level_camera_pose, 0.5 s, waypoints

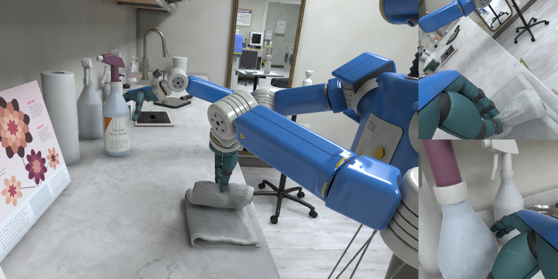R -273 301 1016, -46 67 -58, -78 1 62, 96, tips 15 -19 119, 21 112 121, 4 113 122. L 55 338 640, 0 100 0, 12 0 -99, 3, tips 15 -35 125, 21 -53 125, 7 -52 127. Base. Camera 1349, 3 34 94, 100 -8 0
R432575504454567442422501562096t500500500i500500500m500500500 L514584410500600500512500401003t500500500i500500500m500500500 B500500500

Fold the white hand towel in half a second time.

R428575500454567442422501562096m500500499 L515598398501600500512500401000t504464483i498522489m497515492
